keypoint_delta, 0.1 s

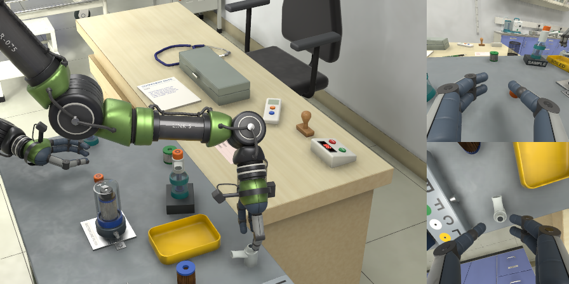R 71 891 1033, 0 100 0, -21 0 98, 40, tips 0 -29 145, 12 28 147, -12 27 146. L -365 920 1402, 97 21 14, 14 0 -99, 35, tips 0 27 146, 12 -25 146, -12 -25 146. Camera 976, -1 53 85, 100 1 0

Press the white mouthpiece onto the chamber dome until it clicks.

R499514502502500495500500503t500500500i500500500m500500500 L500500500501500495499500504t500500500i500500500m500500500
